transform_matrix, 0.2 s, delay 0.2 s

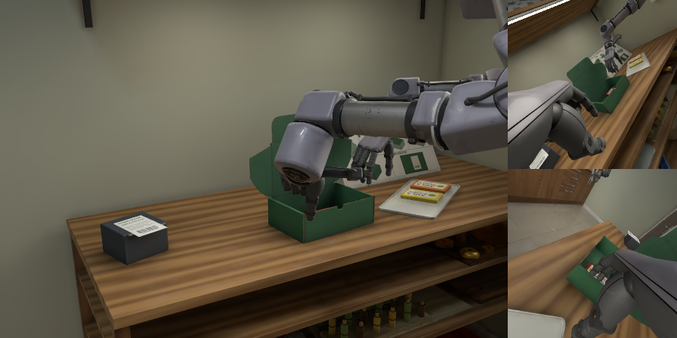R 278 -281 113, 0 0 -100, 44 90 0, 84, tips 15 -3 124, 25 96 126, 5 96 125, -15 96 121, -38 93 108. L 299 240 198, 13 -35 -93, -31 87 -37, 21, tips 15 -21 124, 23 -72 125, 5 -44 74, -11 -40 66, -27 -38 59. Base. Camera 9 1108 525, 41 -87 -27, -91 -42 -3
right matrix: -0.896 0.443 0.003 0.278 0.443 0.896 -0.001 -0.281 -0.003 0.001 -1.000 0.113; gripper: 0.084; thumb: 0.015 -0.003 0.124; index: 0.025 0.096 0.126; middle: 0.005 0.096 0.125; ring: -0.015 0.096 0.121; little: -0.038 0.093 0.108
left matrix: -0.942 -0.311 0.129 0.299 -0.337 0.873 -0.352 0.240 -0.003 -0.375 -0.927 0.198; gripper: 0.021; thumb: 0.015 -0.021 0.124; index: 0.023 -0.072 0.125; middle: 0.005 -0.044 0.074; ring: -0.011 -0.040 0.066; little: -0.027 -0.038 0.059
base: 0.000 0.000 0.000

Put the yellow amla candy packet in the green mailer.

right matrix: -0.949 0.316 0.004 0.219 0.316 0.949 -0.002 -0.365 -0.004 -0.001 -1.000 0.112; little: -0.038 0.094 0.107
left matrix: -0.941 -0.311 0.129 0.299 -0.337 0.874 -0.351 0.241 -0.004 -0.374 -0.927 0.198; middle: 0.005 -0.044 0.073; ring: -0.012 -0.040 0.066
